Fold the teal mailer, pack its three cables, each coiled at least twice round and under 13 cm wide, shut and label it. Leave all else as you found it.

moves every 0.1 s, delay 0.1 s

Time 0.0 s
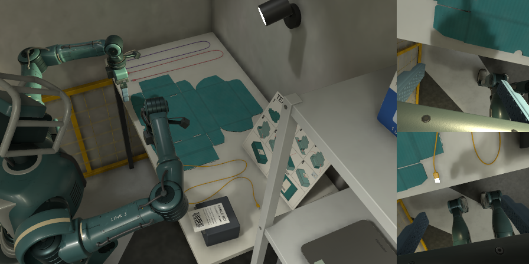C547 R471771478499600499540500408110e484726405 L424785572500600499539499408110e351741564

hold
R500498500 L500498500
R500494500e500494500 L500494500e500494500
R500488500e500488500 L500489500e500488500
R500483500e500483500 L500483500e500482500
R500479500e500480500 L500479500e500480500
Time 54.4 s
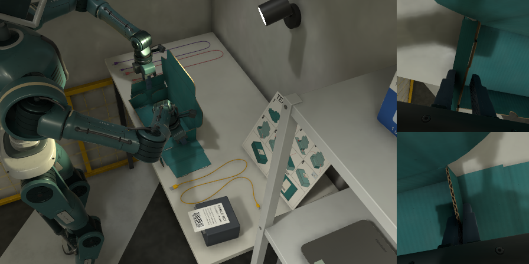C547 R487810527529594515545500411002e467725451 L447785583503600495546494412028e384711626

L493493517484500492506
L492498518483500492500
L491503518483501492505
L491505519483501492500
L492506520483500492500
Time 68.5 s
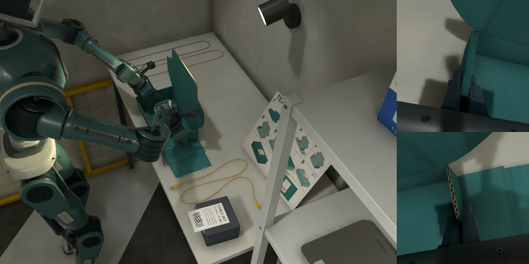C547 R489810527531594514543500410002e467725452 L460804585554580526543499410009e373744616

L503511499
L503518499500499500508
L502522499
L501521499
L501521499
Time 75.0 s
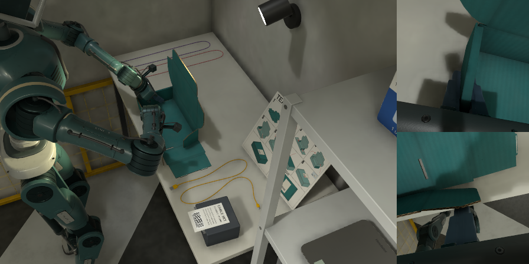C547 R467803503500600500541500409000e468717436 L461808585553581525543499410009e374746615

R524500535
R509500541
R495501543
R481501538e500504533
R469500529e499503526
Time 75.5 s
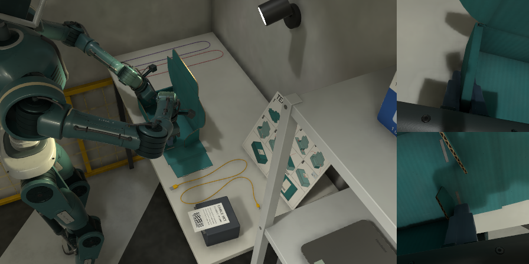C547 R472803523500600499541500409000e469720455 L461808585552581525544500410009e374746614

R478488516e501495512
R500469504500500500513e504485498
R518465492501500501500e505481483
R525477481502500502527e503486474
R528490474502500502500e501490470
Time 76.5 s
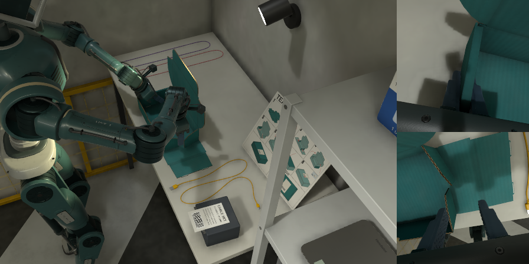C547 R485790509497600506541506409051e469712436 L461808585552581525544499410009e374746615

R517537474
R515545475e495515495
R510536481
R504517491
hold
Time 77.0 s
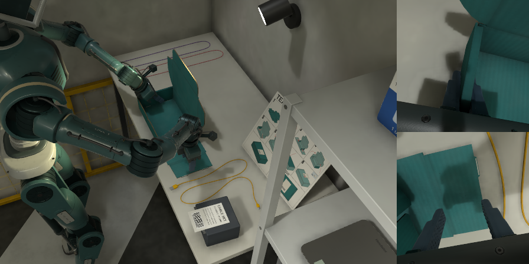C547 R492808497497600506541507409056e466719433 L461808585552581525544499410009e374746615

R501500501
hold
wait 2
R501500502
hold
R501500501
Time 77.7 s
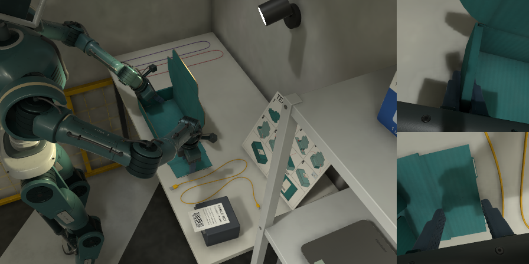C547 R492807497497600506541507409056e466718433 L461808585552581525544499410009e374746614

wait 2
R503505498
R505510497500499500500
R504511498
R502510500
hold
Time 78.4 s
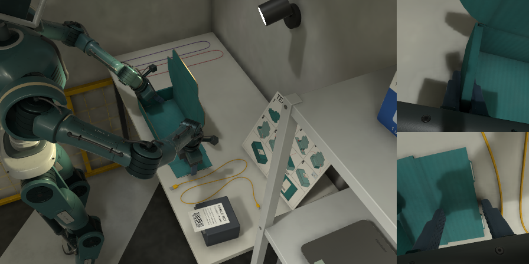C547 R493810496497600506541507409056e466720434 L461808585552581525544499410009e374746615

hold
R500502504
R498501506
R497501509
R498500507
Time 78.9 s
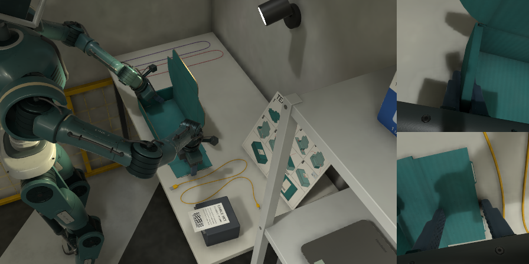C547 R493811497497600506541506409056e466720435 L461808585553581525544499410009e374746614

R498495506
R498489507
R497484508505500502500
R497481510508500504500
R495479513511499505500
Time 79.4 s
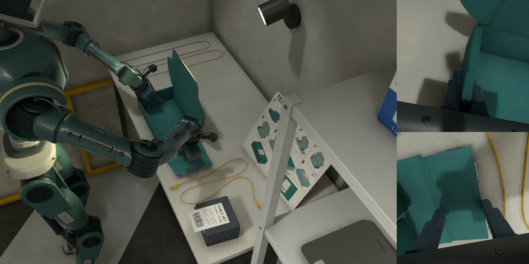C547 R492806498496600508541509409057e466718432 L461808585553581525543499410009e374746615

R494479516512499506500
R493482518511500505500
R494486516508500504500
R501497500505500503500e498497493
R509508482
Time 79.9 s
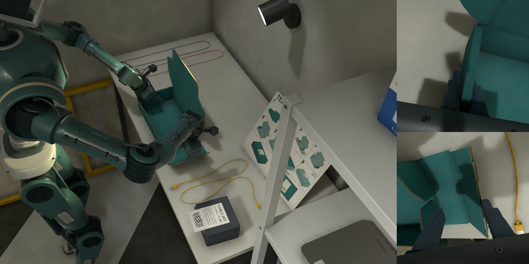C547 R490796504489597523540525412056e465716428 L461808585553581525543499410009e374746614

R510518480
R506524488501500500500
R502523499
R500517505
R498507507
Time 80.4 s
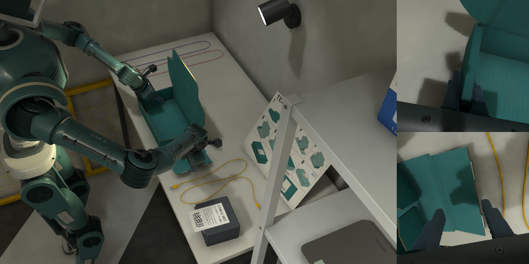C547 R493806497488596525540527412056e464721427 L461808585553581525543499410009e374746615

R497496509500500500496
R496487512
R493483517500500501489
R492487519498500500500
R494492516495500498489
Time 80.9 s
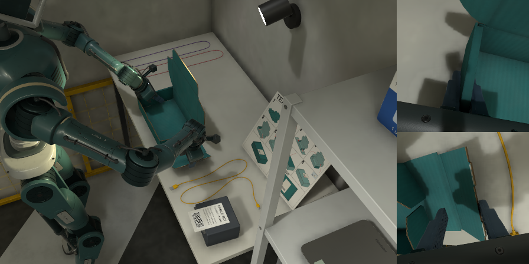C547 R491801502489597523540526412042e465719429 L461808585553581525543499410009e374746614

R495500513491500496500e508493519
R496506510488500495493
R498510507487500494500
R500511505487500494500
hold
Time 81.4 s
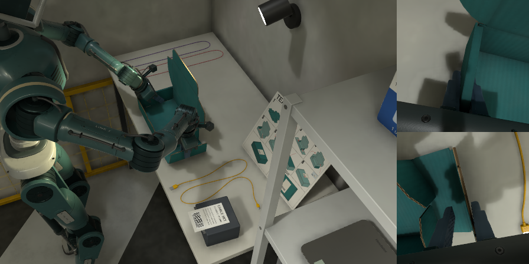C547 R488803507498600504541505409026e468717441 L461808585553581525543499410009e374746615

R500503502497500499500
hold
hold
R502501498500500500495
R503502495
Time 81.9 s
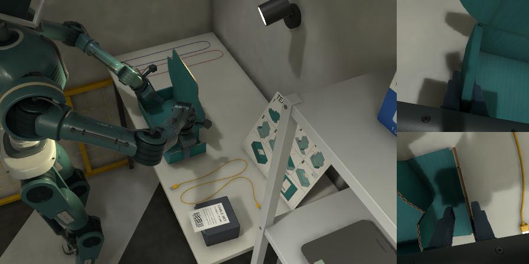C547 R488804507500600499541499409026e469717442 L461808585553581525543499410009e374746614

hold
R501501499500500501495
hold
R501501501500500500495
hold
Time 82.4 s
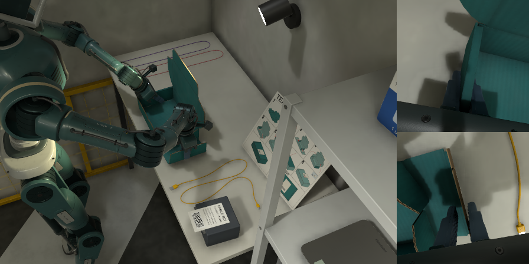C547 R489804505499600500542500409013e468717441 L461808585553581525543499410009e374746615

R501502501500500500497
hold
R501501501500500500497
R501501501
R501499500499501500497
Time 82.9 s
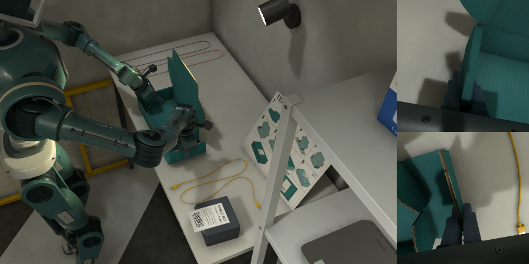C547 R489804506500600500542500409003e468717441 L461808585553581525543499410009e374746614

R500489503
R498478506
R496474511500500500505
R494475516 L500511500503499498500
R492478522e504489512
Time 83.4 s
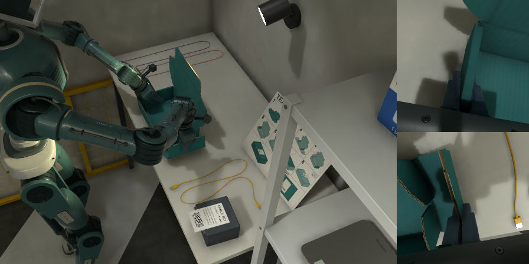C547 R488795508501600498542498409002e470713441 L461808585553581523543497410009e373745615

R488480529
R489488527
R490492526
R494496517
R498498507501500501510
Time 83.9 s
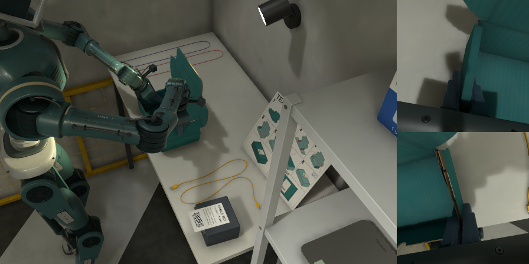C547 R482787520500600499542499409002e471711450 L461808585553581524543499410009e374746615

R501499501
R502499498501501501514
R504496494505500502500
R506492490511500504510
R508491486515500507500
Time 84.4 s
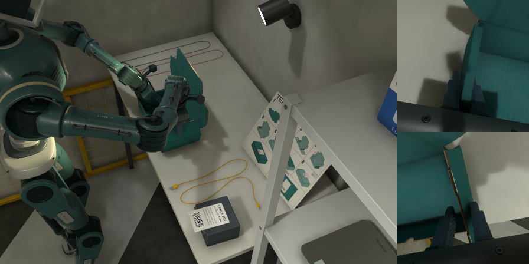C547 R483785519498600505541505409027e470711443 L461808585553581525543500410009e374746614

R508493484516500508506
R509498483517500508500
R509502482517500508505
R510504481517500508500
R510505481517499508500
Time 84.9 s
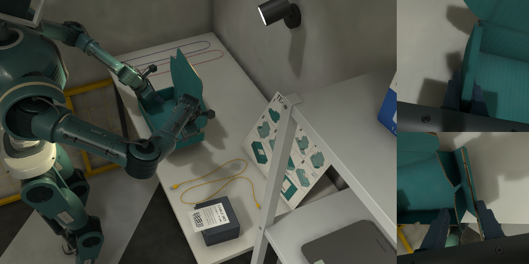C547 R487783510484592535538539416042e464715424 L461808585553581525543500410009e374746614

R510508480517500507500e487509478
R510512480517500507497
R511516479517500508500
R510519480517499508495
R508527484517499508495
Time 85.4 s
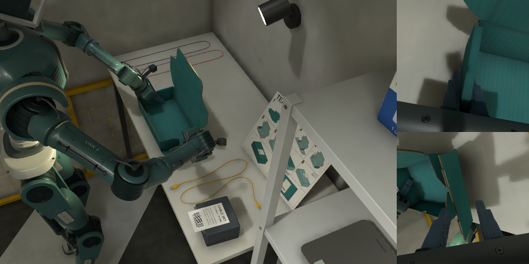C547 R492789499471573562530568433037e457723416 L461808585553581525543500410009e374746615

R505532490516500507495
R502522496510500504496
R501508500
R501502501
hold
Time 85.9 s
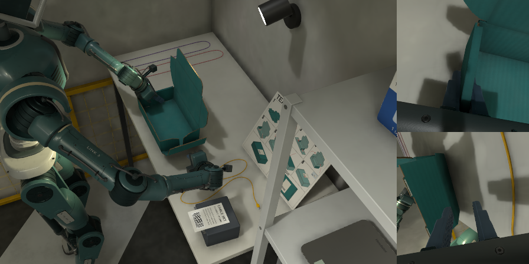C547 R494799495466557574524582448030e456732420 L461808585553581525543500410009e374746614

R501501502500500500506
R497498512
R492497522501500501507
R490496527
R490496527501500501507
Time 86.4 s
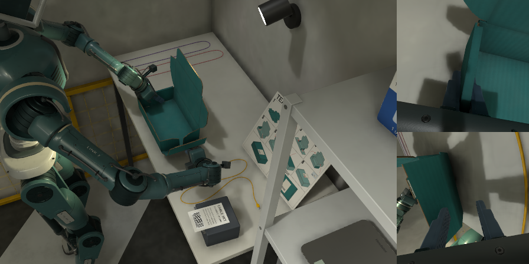C547 R491798501465557575523582448042e456733421 L461808585553581525543500410009e374746614

R490494527e504497505
R489494527500500500507
R489493526
R490493526500500500503
R490494526
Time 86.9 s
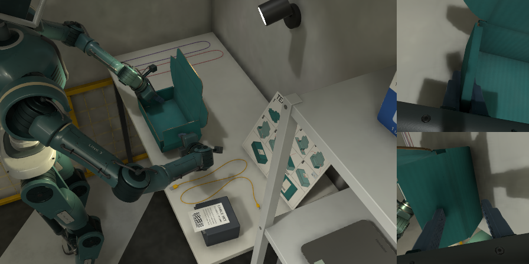C547 R485794515465556575523583449058e458732424 L461808585553581525543500410009e374746614

R490496526499500500500
R492499520496500498500
R495501515492500496494
R497504509487500495500
R499505504484501494492e513479510
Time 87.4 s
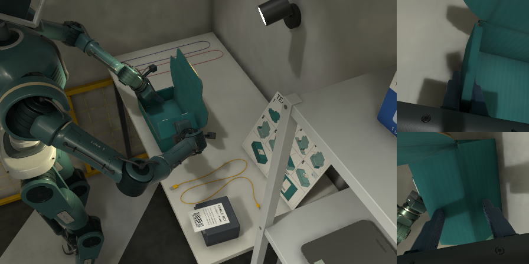C547 R480792525468564570527577442053e461729429 L461808585553581525543500410009e374746614

R500507502483501493500
R500507502483500493495
R500507501483500493500
R500507502483500493496
R500508501482500493500
